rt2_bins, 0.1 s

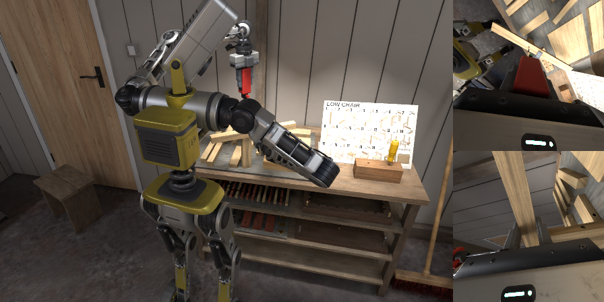R 410 -144 962, 78 62 2, 1 1 -100, 30. L 377 -100 1201, -1 -1 -100, 80 -60 0, 42. Base. Camera -747 -508 1620, 77 35 -53, 39 -92 -4

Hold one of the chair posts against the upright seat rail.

0 128 128 128 128 128 128 210 128 128 128 128 128 128 181 128 128 128
